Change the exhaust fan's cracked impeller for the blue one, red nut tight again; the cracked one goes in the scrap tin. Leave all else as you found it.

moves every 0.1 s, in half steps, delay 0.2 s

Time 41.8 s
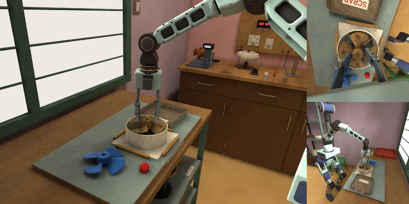C523 R497592443500600500600500495045e572482420

hold
hold
R500500500500500500490
hold
hold
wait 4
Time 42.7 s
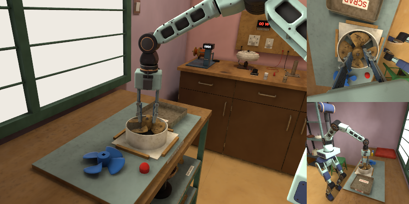C523 R497592443500600500600500495040e572482420

hold
R500484500
R500468500
R500452500
R501444502
R503440512500502500500
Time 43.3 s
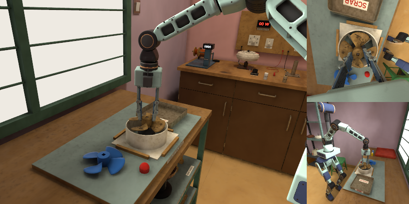C523 R497587443500600500600500495040e574480419

R510446526500506500500e517490503
R519468557500510500500
R529492586500516500500
R535510603499518498500
R538518610500520500500
